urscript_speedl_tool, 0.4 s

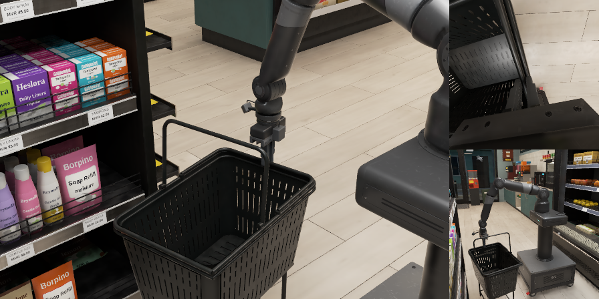R 106 865 1545, 0 100 0, 60 0 80, 12. Camera 1386, -1 47 88, 100 2 0

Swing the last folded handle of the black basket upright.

speedl(in_tool([0.000, -0.001, -0.021, 0.00, 0.00, 0.00]), a=5)
rq_move(239)
